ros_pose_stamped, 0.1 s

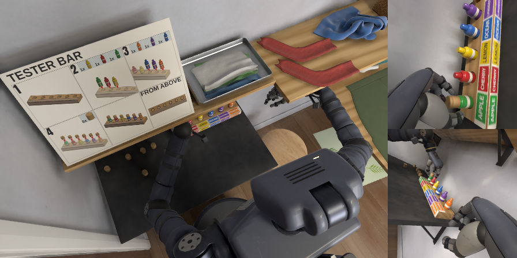R 469 -386 73, 16 50 -85, 52 69 50, 10, tips 15 29 124, 15 65 125, 6 43 74, -10 40 66, -21 39 60. L 581 43 73, 29 28 -91, -68 73 1, 21, tips 15 -22 125, 15 -72 126, 6 -43 74, -10 -40 66, -21 -40 59. Base. Camera 98 219 1085, 38 -20 -90, -47 -88 0
right_pose: {position: {x: 0.4695, y: -0.3863, z: 0.0726}, orientation: {x: 0.285, y: 0.919, z: 0.271, w: 0.003}}
right_gripper: {position: 0.0101}
right_thumb: {thumb_x: 0.0154, thumb_y: 0.0289, thumb_z: 0.1242}
right_index: {index_x: 0.0155, index_y: 0.0648, index_z: 0.1252}
right_middle: {middle_x: 0.0062, middle_y: 0.0432, middle_z: 0.0743}
right_ring: {ring_x: -0.0096, ring_y: 0.0399, ring_z: 0.0656}
right_little: {little_x: -0.0211, little_y: 0.0393, little_z: 0.0599}
left_pose: {position: {x: 0.5806, y: 0.0428, z: 0.0733}, orientation: {x: -0.359, y: 0.910, z: 0.079, w: 0.191}}
left_gripper: {position: 0.0214}
left_thumb: {thumb_x: 0.0151, thumb_y: -0.0215, thumb_z: 0.1247}
left_index: {index_x: 0.0151, index_y: -0.0725, index_z: 0.1259}
left_middle: {middle_x: 0.0061, middle_y: -0.0432, middle_z: 0.0740}
left_ring: {ring_x: -0.0096, ring_y: -0.0404, ring_z: 0.0656}
left_little: {little_x: -0.0211, little_y: -0.0396, little_z: 0.0592}
base: {forward: 0.0000, left: 0.0000, turn_left: 0.000}

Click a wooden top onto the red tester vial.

right_thumb: {thumb_x: 0.0153, thumb_y: 0.0294, thumb_z: 0.1242}
right_index: {index_x: 0.0154, index_y: 0.0640, index_z: 0.1251}
right_middle: {middle_x: 0.0060, middle_y: 0.0436, middle_z: 0.0737}
right_little: {little_x: -0.0209, little_y: 0.0393, little_z: 0.0600}
left_pose: {position: {x: 0.5777, y: 0.0393, z: 0.0791}, orientation: {x: -0.359, y: 0.910, z: 0.079, w: 0.191}}
left_gripper: {position: 0.0213}
left_thumb: {thumb_x: 0.0150, thumb_y: -0.0216, thumb_z: 0.1247}
left_index: {index_x: 0.0150, index_y: -0.0721, index_z: 0.1258}
left_middle: {middle_x: 0.0061, middle_y: -0.0434, middle_z: 0.0742}
left_ring: {ring_x: -0.0096, ring_y: -0.0404, ring_z: 0.0659}
left_little: {little_x: -0.0208, little_y: -0.0396, little_z: 0.0593}
base: {forward: 0.0002, left: 0.0000, turn_left: 0.000}
